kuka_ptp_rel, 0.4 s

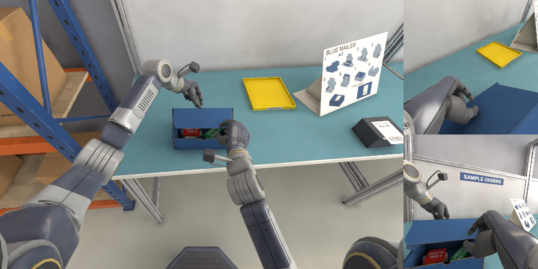R joints 17 -9 -43 119 -41 -40 68, 490 -60 1074, 67 38 -64, 73 -45 51, 5, tips 15 32 124, 16 61 125, 6 44 74, -10 40 66, -21 39 59. L joints 8 61 -39 54 51 -70 22, 653 8 1041, -22 -43 -88, -97 21 14, 4, tips 15 -33 124, 15 -61 126, 6 -43 74, -10 -40 66, -22 -40 59. Torso joints 681. Base. Head 0 52. Camera 109 0 1536, 62 0 -79, 0 -100 0

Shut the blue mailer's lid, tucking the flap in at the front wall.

R: PTP_REL {A1 -2.80, A2 6.43, A3 -0.45, A4 0.34, A5 9.56, A6 -5.04, A7 -15.59}
R: GRIP(6.0)
L: PTP_REL {A1 0.04, A2 -0.04, A3 -0.01, A4 0.13, A5 -0.03, A6 -0.04, A7 0.06}
L: GRIP(6.8)
L: SET_thumb({thumb_x -1.1, thumb_y 0.3, thumb_z 0.6})
